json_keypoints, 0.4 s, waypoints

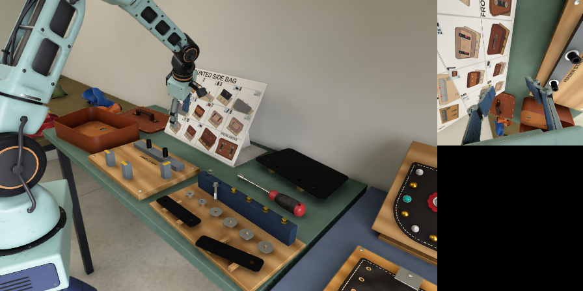R 464 424 138, 6 48 -87, -68 -62 -39, 80. Base. Camera 194 -549 477, 36 83 -41, 92 -39 2
{"arm": {"points": [456.5, 366.5, 243.2, 497.8, 455.7, 157.9, 429.8, 393.1, 118.7]}, "base": [0.0, 0.0, 0.000]}

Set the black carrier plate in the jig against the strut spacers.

{"arm": {"points": [456.3, 366.5, 243.1, 497.6, 455.6, 157.8, 429.6, 393.0, 118.6]}, "base": [-6.1, -12.1, 0.000]}
